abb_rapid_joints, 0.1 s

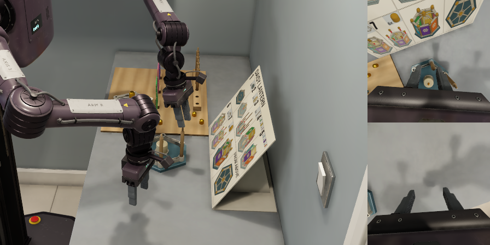R joints 65 45 -86 86 -75 -16 140, 481 -233 95, -1 0 -100, -19 -98 0, 64. L joints 81 23 -98 84 -66 -18 132, 554 58 161, 25 -6 -97, -27 -96 0, 34. Torso joints 850. Base. Camera 768 -1345 1123, -13 82 -57, 98 18 4
T_ROB_R: MoveAbsJ [65.0,44.6,-85.9,86.0,-74.8,-16.3,139.7], vmax, fine, tool0;
T_ROB_R: g_MoveTo 63.5;
T_ROB_L: MoveAbsJ [80.8,23.2,-98.2,83.6,-66.2,-17.8,132.3], vmax, fine, tool0;
T_ROB_L: g_MoveTo 33.7;
Set_torso [849.9];
Set_base [0.0,0.0,0.0];

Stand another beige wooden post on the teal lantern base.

T_ROB_R: MoveAbsJ [65.0,44.5,-85.9,85.9,-74.8,-16.3,139.7], vmax, fine, tool0;
T_ROB_L: MoveAbsJ [81.5,29.5,-97.1,88.0,-67.7,-17.9,133.9], vmax, fine, tool0;
